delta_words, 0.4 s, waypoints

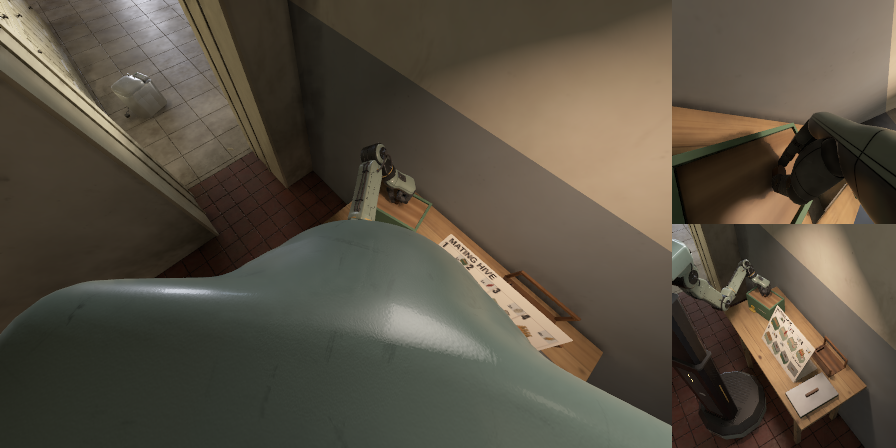R 255 805 466, 3 98 -19, 100 -5 -8, 5, tips 19 39 148, 21 72 150, 8 54 76, -13 52 68. Base. Camera 966, 0 91 40, 100 0 0

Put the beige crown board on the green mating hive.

R left 2 down 12 near 1 close 5t501510497i501492498m500500500r500499500 B500500500
